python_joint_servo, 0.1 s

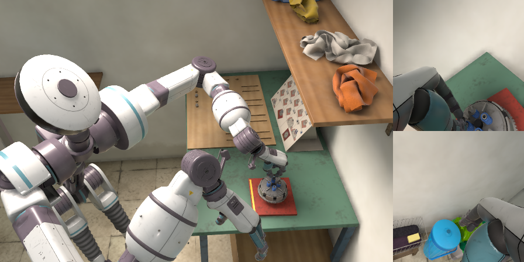R joints 108 14 -58 105 52 -114 70, 688 100 458, 0 1 -100, 100 0 0, 119, tips 21 -14 152, 30 130 154, 6 130 155. L joints -15 79 28 126 36 -81 80, 531 580 143, -1 10 -100, -70 -71 -6, 0, tips 22 -46 153, 24 -71 155, 9 -56 78. Torso joints 474. Base. Camera 959 -336 1351, -50 52 -69, 75 66 -4
right.servo_j([1.889, 0.252, -1.017, 1.829, 0.902, -1.982, 1.226])
right.gripper.move(0.119)
right.move_thumb(0.021, -0.014, 0.152)
right.move_index(0.030, 0.130, 0.154)
right.move_middle(0.006, 0.130, 0.155)
left.servo_j([-0.269, 1.383, 0.484, 2.200, 0.621, -1.416, 1.392])
left.gripper.move(0.000)
left.move_thumb(0.022, -0.046, 0.153)
left.move_index(0.024, -0.071, 0.155)
left.move_middle(0.009, -0.056, 0.078)
torso.move(0.474)
base.move(0.000, 0.000, 0.000)

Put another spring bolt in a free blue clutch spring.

right.servo_j([1.888, 0.252, -1.017, 1.828, 0.902, -1.981, 1.224])
left.servo_j([-0.271, 1.327, 0.503, 2.201, 0.607, -1.376, 1.368])
left.move_thumb(0.024, -0.056, 0.150)
left.move_index(0.025, -0.062, 0.152)
